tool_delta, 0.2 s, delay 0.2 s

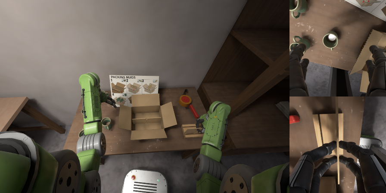R 391 754 304, 0 100 0, 5 0 -100, 0, tips 18 -7 146, 18 8 146, -18 8 146, -18 -7 146. L -278 649 410, 0 100 0, 95 0 33, 126, tips 18 74 147, 18 -74 147, -18 -74 147, -18 74 147. Base. Head 5 52. Camera 898, 0 79 61, 100 0 0

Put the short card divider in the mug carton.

R495492398499500503500t500509496i500487494m500486494r500512494 L500500500 B500500500 E500500
